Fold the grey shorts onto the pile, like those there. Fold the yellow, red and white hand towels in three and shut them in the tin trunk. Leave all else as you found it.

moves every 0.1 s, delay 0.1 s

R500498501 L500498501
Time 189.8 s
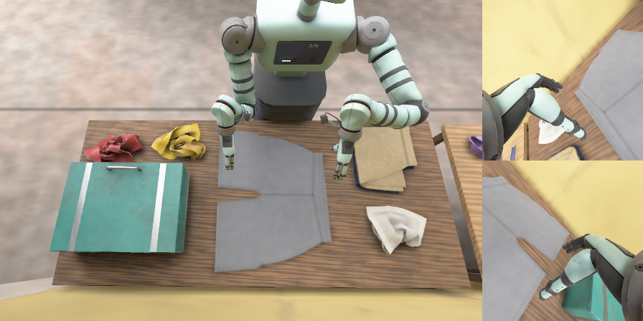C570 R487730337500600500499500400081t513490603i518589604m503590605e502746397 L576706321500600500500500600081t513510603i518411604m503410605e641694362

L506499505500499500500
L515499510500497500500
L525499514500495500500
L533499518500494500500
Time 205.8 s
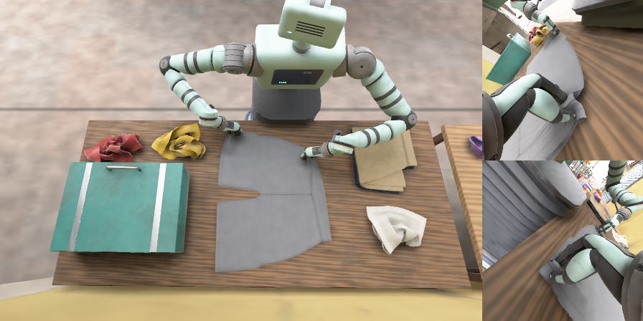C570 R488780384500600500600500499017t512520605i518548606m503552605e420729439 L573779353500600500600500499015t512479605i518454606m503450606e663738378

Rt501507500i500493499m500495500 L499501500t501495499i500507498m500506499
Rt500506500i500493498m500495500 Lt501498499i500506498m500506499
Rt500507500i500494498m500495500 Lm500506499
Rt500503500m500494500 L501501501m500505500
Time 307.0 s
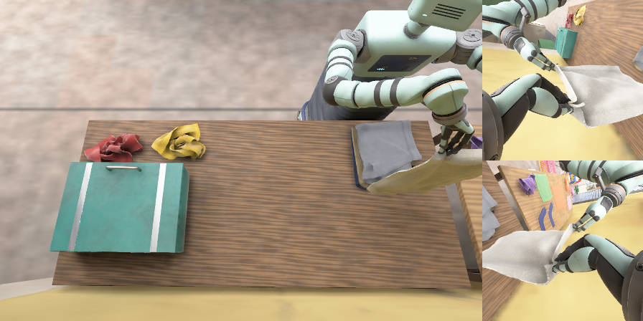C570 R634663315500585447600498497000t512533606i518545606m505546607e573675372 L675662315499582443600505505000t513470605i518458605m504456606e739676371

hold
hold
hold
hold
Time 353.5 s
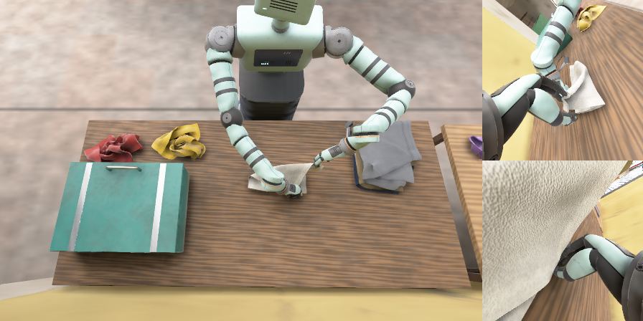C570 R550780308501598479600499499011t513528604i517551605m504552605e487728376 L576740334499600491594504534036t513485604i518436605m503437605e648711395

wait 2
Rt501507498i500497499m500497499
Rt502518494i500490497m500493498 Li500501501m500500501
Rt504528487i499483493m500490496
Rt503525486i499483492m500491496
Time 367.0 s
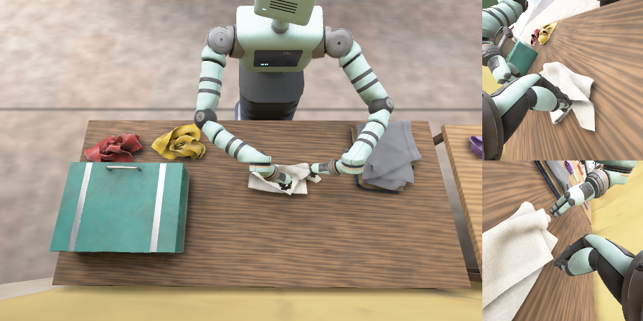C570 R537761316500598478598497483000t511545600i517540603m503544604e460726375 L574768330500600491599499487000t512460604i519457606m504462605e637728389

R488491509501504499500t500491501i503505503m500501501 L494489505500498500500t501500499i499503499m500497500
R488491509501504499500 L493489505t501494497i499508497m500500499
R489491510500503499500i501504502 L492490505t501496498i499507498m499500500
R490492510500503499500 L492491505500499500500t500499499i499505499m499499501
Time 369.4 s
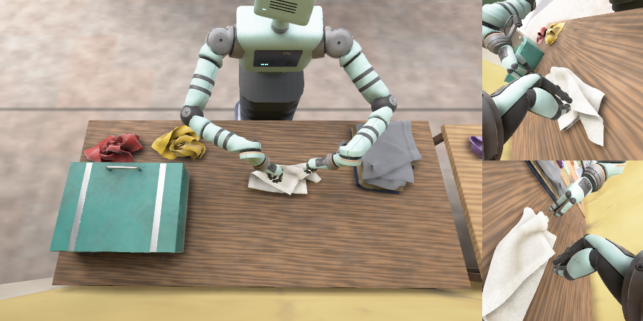C570 R528756322499598480595494469017t512523605i519551608m502554607e447725379 L571762333500600492600499499012t511473603i521449607m501449607e639725390

R488496505501508498500i499523499 L506498501501485501500i499483499m501484499
R488496506501508498500t500489499i499512497m501510498 L506498501501485501500t501508500i498491498m502492499
R488496506501508499500t500496500i498507497 L506498501501485501500i498497499
R489496505502509499500 L505498500501485501500
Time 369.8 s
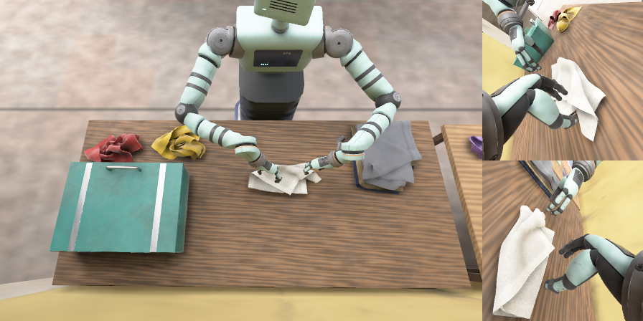C570 R523755324499598481590492458060t512502604i518574606m504576605e442724381 L573761333500600494598501521044t511489604i519432606m502433606e643724393

R489496505502508498500 L505498500501485501500
R489496505501508498500i500501500 L505498501500485501500t501499501
R489496505501508499500 L504498501500485501500
R489496505502508499500 L504498501501485501500i499501500m501501500
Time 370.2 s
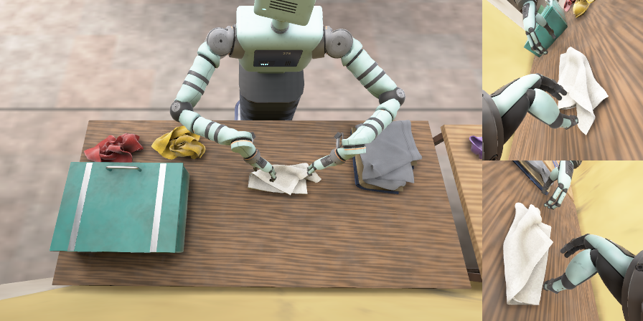C570 R518754326500599484584491447062t512502604i518577605m504576605e437724383 L576761332500600495590502544044t512489604i518433606m503433606e647723396

R489496505502508498500 L504499501501485501500t501499500
R489495505501508498500 L503499501501485501500
R489495504502509498500 L502499501501485501500
R489496504503509497500 L501499501501485501500
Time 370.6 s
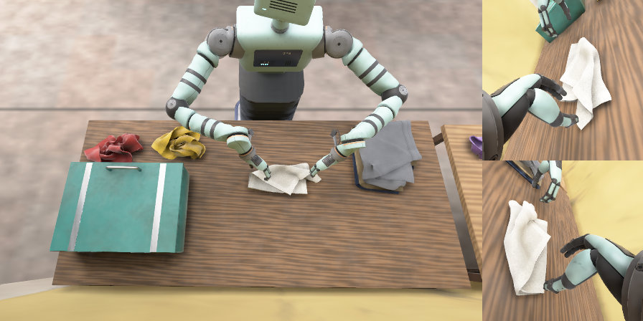C570 R514752328501599486576491436062t512502604i518577605m504576605e433723386 L577761332499600496577503563042t513488604i517433606m504433606e649722398

R489496505504509495500 L501500501501485500500
R489495505504509494500 L501502500500485500500
R489495504504509494500 L501503501500485500500
R489495504504509494500 L501504501501485500500
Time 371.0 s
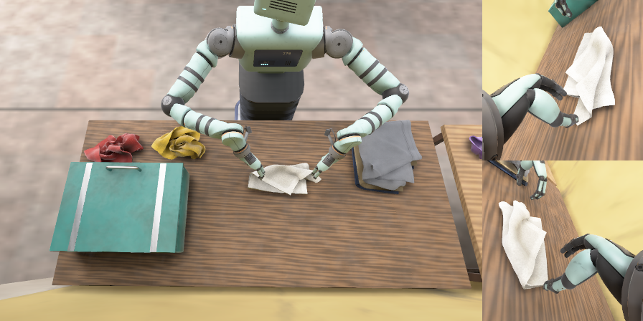C570 R509751330507599492566489425062t512502604i518577605m504576605e428722389 L578763332500600497561502579042t513488604i517433606m504433606e649722399

R490495504504509493500 L501505501501485500500
R490496505504509493500 L501506501501485500500
R489495505504509494500 L501506501500485500500
R489495504505508494500 L501507501500485500500
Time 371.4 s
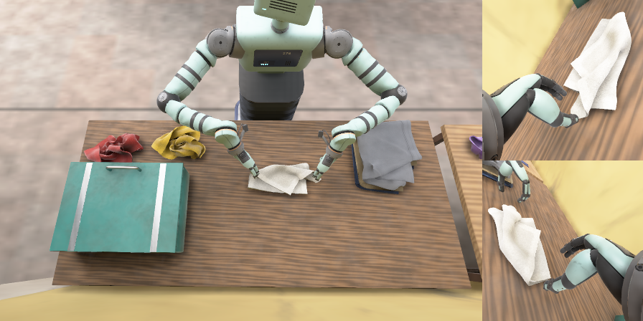C570 R505750331517599496553488416062t512502604i518577605m504576605e424722393 L578766332500600499541501591042t513488604i517433606m504433606e648724398

R490495504505508494500 L500508501501485500500
R491494504504509494500 L500508501501485500500
R491494504504510493500 L500507501500487500500
R491493505504510491500 L500507501500493500500
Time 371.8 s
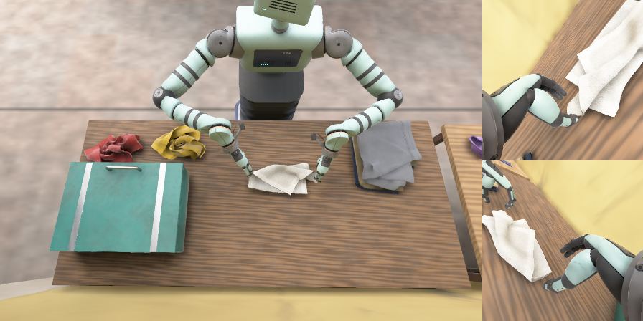C570 R501748333526596500540489409062t512502604i518577605m504576605e420721397 L578770332500600500520500598042t513488604i517433606m504433606e646727397

R491492505504509490500 L500508501500497500500
R491493505504509490500 L500509501
R492493504504510490500 L500509501
R493492504504509490500 L500508501
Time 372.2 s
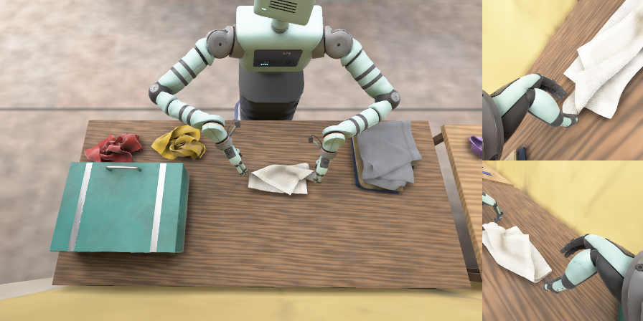C570 R498745335541591500524490404062t512502604i518577605m504576605e415721402 L578774332500600500517500598042t513488604i517433606m504433606e645730397

R494493504503507492500 L500507501
R495494503502506494500 L500506501
R497496502502504496500 L500503501
hold
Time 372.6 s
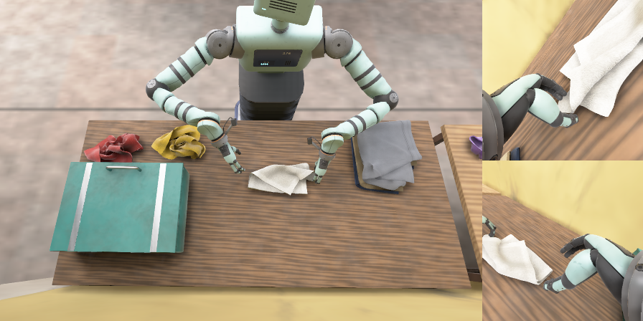C570 R496743336550587500514491401062t512502604i518577605m504576605e413721405 L578778332500600500517500598042t513488604i517433606m504433606e644731398

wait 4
L501499501
hold
hold
hold
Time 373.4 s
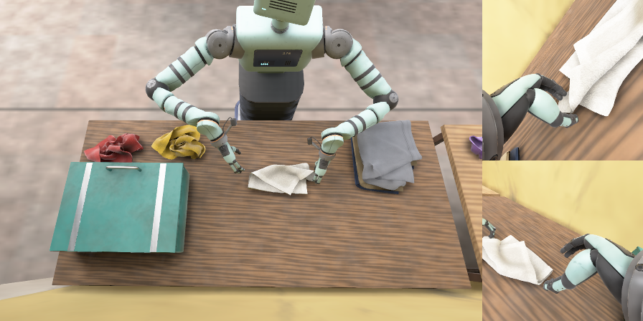C570 R496743336550587500514492401062t512502604i518577605m504576605e413721405 L579778332500600500517500598042t513488604i517433606m504433606e645731398

Li501500499
L500500501
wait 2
L500500501
hold
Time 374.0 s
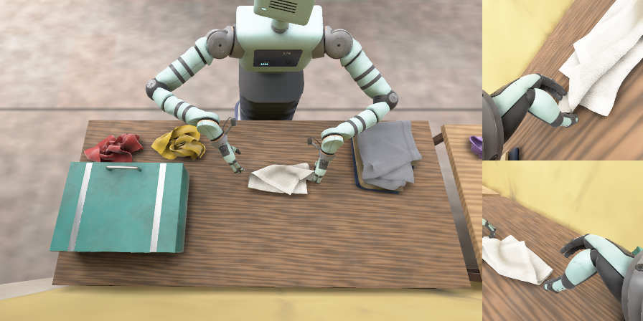C570 R496743336550587500514492401062t512502604i518577605m504576605e413721405 L579778332500600500517500598042t513488604i518433605m504433606e644732398

L500500501i499500501
Lm500500499
L500500501
hold
L501501501i500499500
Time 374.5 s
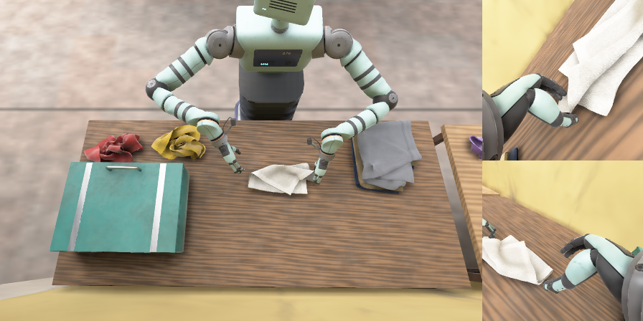C570 R496743336550587500514492401062t512502604i518577605m504576605e413721405 L578779332500600499517501598042t513488604i517434606m504433605e644732398

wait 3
Lm500500501
hold
L500501501
hold
L501501501
hold
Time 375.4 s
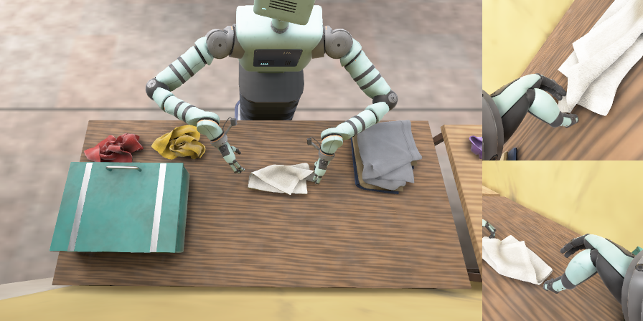C570 R496743336550587500514492401062t512502604i518577605m504576605e413721405 L579779332499600499518501598042t513488604i518434605m504433606e644732398

L501501501501500500500
Li500498500
hold
Lm499499500
Lt500497500i500502500m500503500
L500501500t500495500i500505500m500506500
hold
L500501500t500496500i500505500m500506500
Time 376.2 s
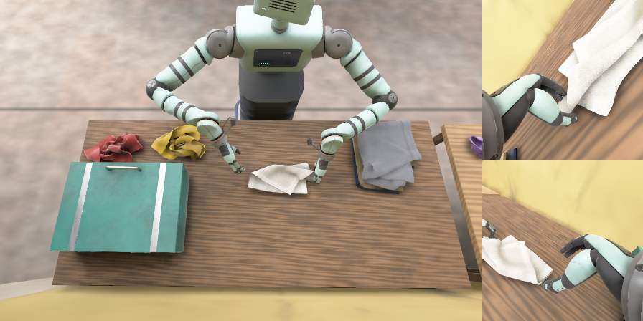C570 R496743336550587500514492401062t512502604i518577605m504576605e413721405 L578779332499600499518501598035t513484604i518436605m503437606e644732398

L501501500t500496500i500505500m500506500
L501502500t500496500i500505500m500506500
L500501500t500496500i500505500m500506500
L500501500t500496500i500505500m500506500
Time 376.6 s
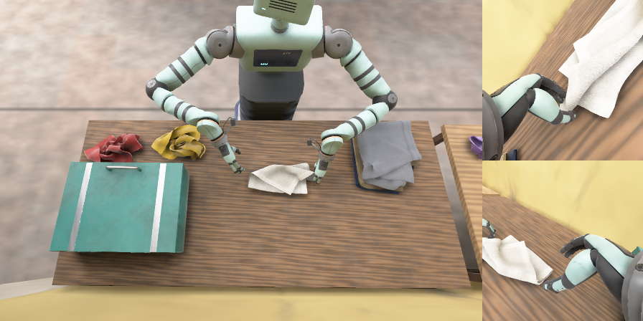C570 R496743336550587500514492401062t512502604i518577605m504576605e413721405 L578779331499600499517501598026t513480605i517441605m503443606e644732398

L500502500t500496500i500505500m500506500
Lt500496500i500505500m500506500
L501501500t500496500i500505500m500506500
Lt500496500i500505500m500506500
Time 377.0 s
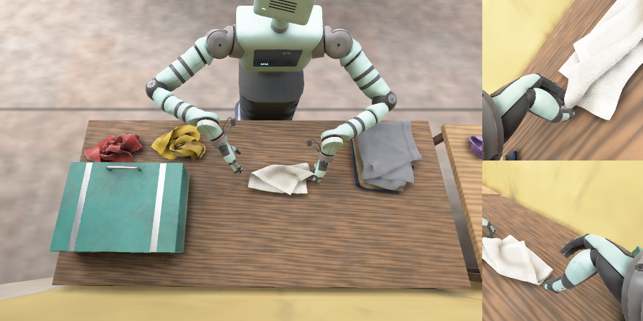C570 R496743336550587500514492401062t512502604i518577605m504576605e413721405 L578779330499600499518501598016t513476605i517446605m503449606e644732397

L501502500t500495500i500505500m500506500
L500501500t500495500i500505500m500506500
L500501500t500495500i500505500m500506500
L501501500t500494500i500505500m500506499
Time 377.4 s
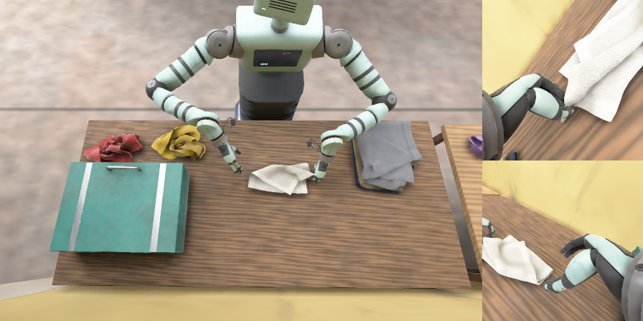C570 R496743336550587500514492401062t512502604i518577605m504576605e413721405 L578779330499600500518501598006t513472605i517452605m503456606e643732397

L501501500t500493499i500505500m500507499
Lt500492499i500506499
L501501501t500496499i500507499m500502499
L501500501t501488497i500506498m501505498
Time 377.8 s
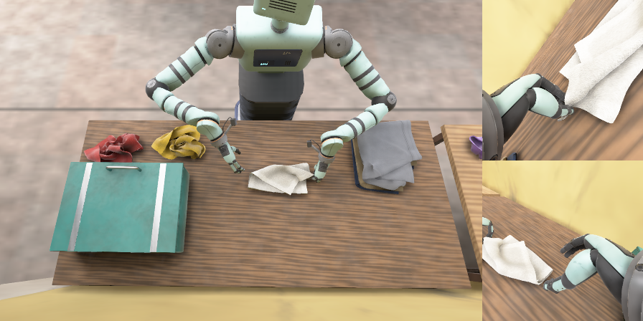C570 R496743336550587500514492401062t512502604i518577605m504576605e413721405 L578779329499600500517500598003t513472606i518455606m503459606e643732397

Lt502474490i499515494m501509495
Lt504463481i498522488m501513492
Lt505461479i497523487m502514492
Li497523487
hold
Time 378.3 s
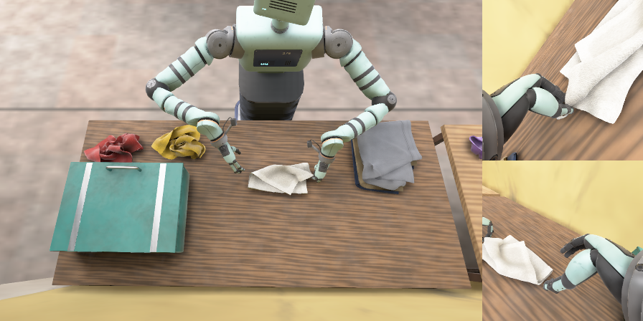C570 R496743336550587500514492401062t512502604i518577605m504576605e413721405 L578779329500600500517500598000t513470606i518456606m503460606e643732397

Lt505462479m502513492
Li497524487
L500498501
L500495501
L500491502
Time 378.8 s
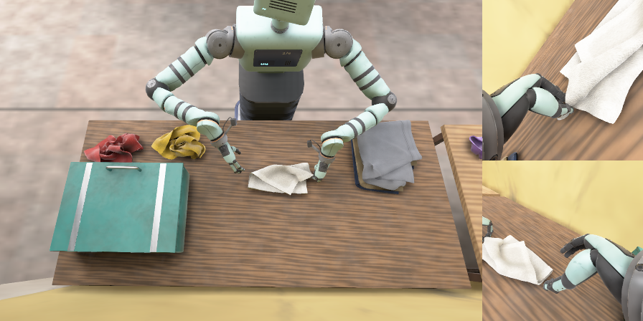C570 R496743336550587500514492401062t512502604i518577605m504576605e413721405 L578778329500600500517500598000t513470606i518456606m503461606e643732397

L500486502t505461479
L500482501
L499481501
L498481501
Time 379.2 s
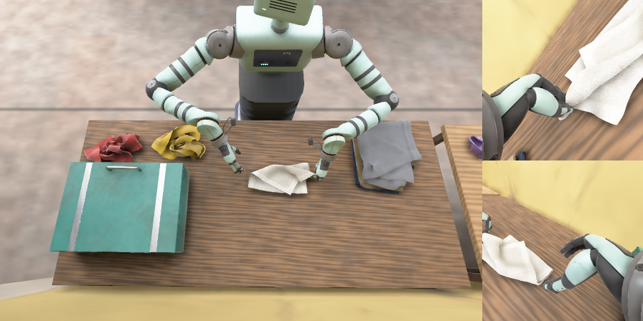C570 R496743336550587500514492401062t512502604i518577605m504576605e413720405 L578771330500600500517500598000t513470606i518456606m503461606e644728396

L498482502
L497481502
L495481502
L494481502500501500500
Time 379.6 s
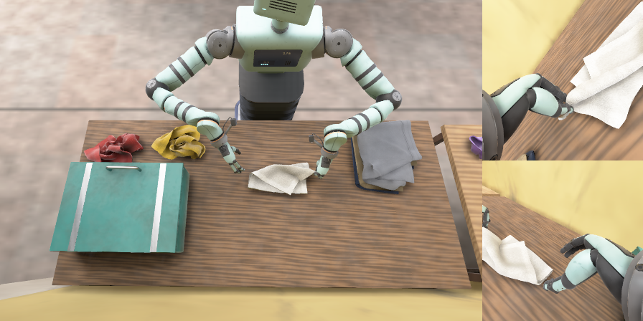C570 R496743336550587500514492401062t512502604i518577605m504576605e413721405 L576764330500600500517500598000t513470606i518456606m503461606e644725394

L493482503
L492482503
L492484503
L492485503
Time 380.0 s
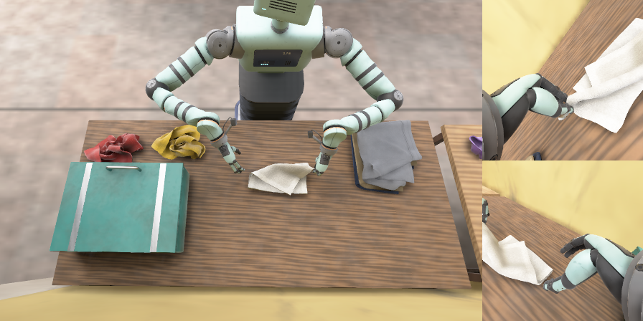C570 R496743336550587500514492401062t512502604i518577605m504576605e413721405 L573757331500600500518500598000t513470606i518456606m503461606e642721391

L494488503
L496490502
L498494501
L499497501
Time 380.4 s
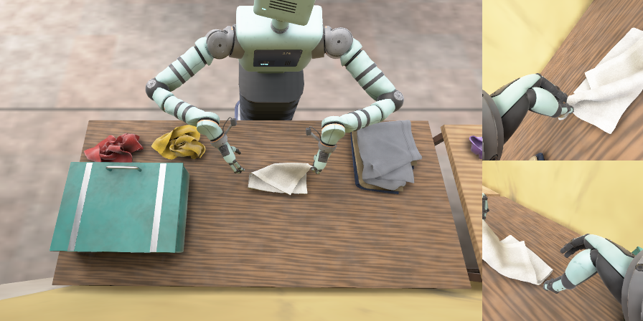C570 R496743336550587500514492401062t512502604i518577605m504576605e413720405 L571753331500600500518500598000t513470606i518456606m503461606e641719390

hold
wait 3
R501497503500501497500 L497490501499501499500
R502495504500501495500 L494481502499503499500
R503493505501501493500 L491474502498504500500
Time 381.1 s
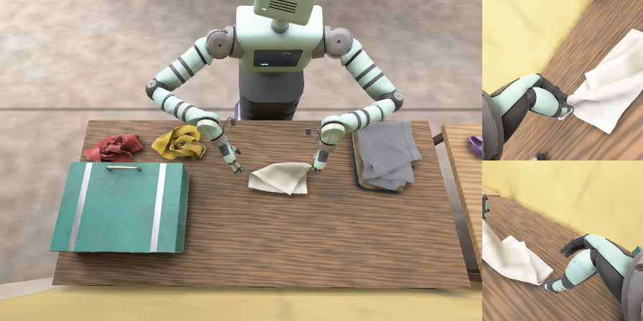C570 R496742336552585500513491401062t512502604i518577605m504576605e412721406 L570750331500600499520501598000t513470606i518456606m503461606e640717388

R503493506501501492500 L489468502497505500500
R503492506501501491500 L488466502497506499500
R503492506501501491500 L489466502497506500500
R503492506501502491500 L490466502497505500500
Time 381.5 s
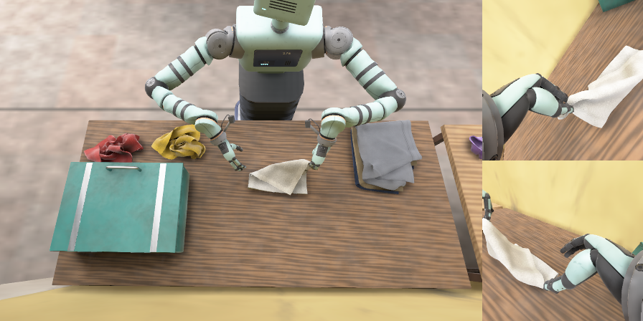C570 R498739338563578500511491401062t512502604i518577605m504576605e411722408 L565737332501600495527504596000t513470606i518456606m503461606e638710385

R504493505501502491500 L491466502497505500500
R504493504501501491500 L491466503497506500500
R503492504501501490500 L492465503497506499500
R502492504501501490500 L494465502497505499500
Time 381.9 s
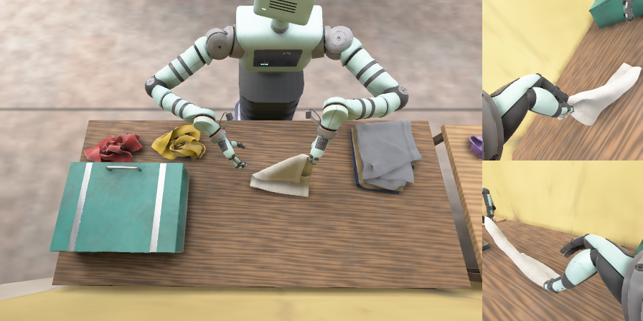C570 R499736340573569500507492401062t512502604i518577605m504576605e410725411 L561723332501600490535509593000t513470606i518456606m503461606e635702383

R502492503501501491500 L494465502497505500500
R503492502502501492500 L495465503497506500500
R503491502502501491500 L497465503497506499500
R503492502501501491500 L498465503496507499500i497525486
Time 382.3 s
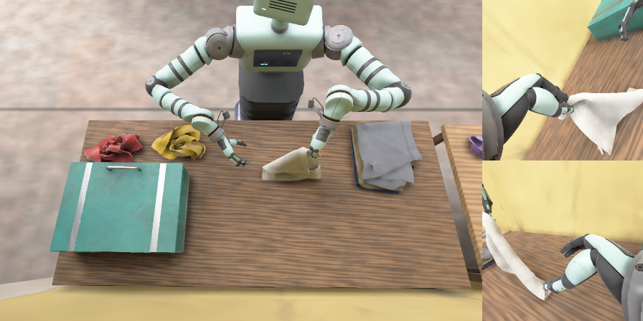C570 R500733340581559500505493400062t512502604i518577605m504576605e410726412 L558710333501599487542512590000t513470606i518456606m503462605e634697382

R502493501501501492500 L497465503496508499500e493490497
R502491501502501492500 L497466503496507499500
R502491501502501492500 L497466504496507498500
R502492501502501492500 L498465504496508498500
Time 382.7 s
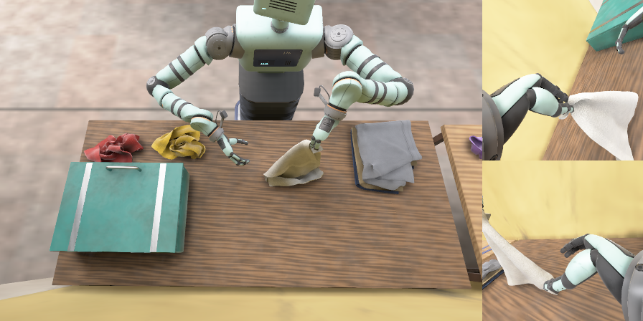C570 R501729340588547500502495400062t512502604i518577605m504576605e410729414 L557693333501598480553516583000t514470606i518455606m503462605e631688381

R502492501502501492500 L498465504496508498500
R502492501501501492500 L499465504496508498500
R502491501501501492500 L499465504496508499500
R502492502502501493500 L499467504496507499500
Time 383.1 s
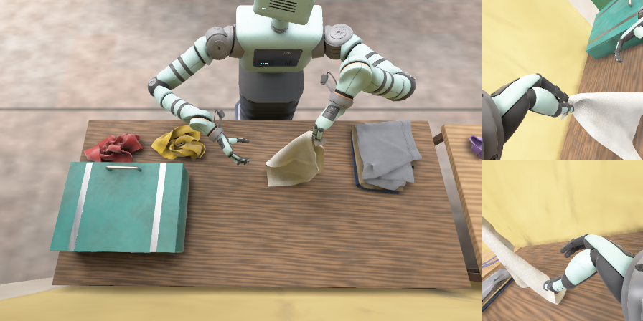C570 R502726340593537500501497400062t512502604i518577605m504576605e411731415 L556680334501597475562519576000t514469606i518455606m503463605e628683381

R502493502502501493500 L500470504496506499500
R502494501501501494500 L500475503497505499500
R502495501500500496500 L500481503498504499500e492496497
R501496501 L501490502
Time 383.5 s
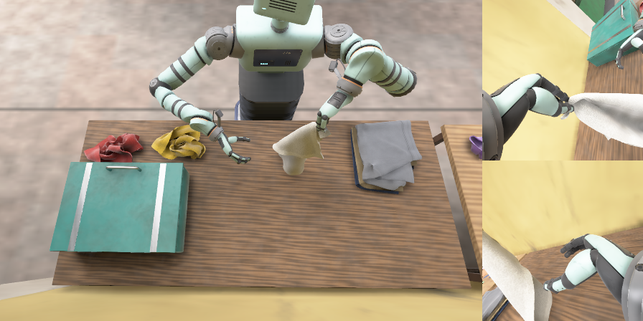C570 R503723340596527499499500400062t512502604i518577605m504576605e411734415 L556666335500595470570521568000t514469606i518455606m504465604e625677381

L501496501499501500500
R501498501500500500500
L501499502
hold
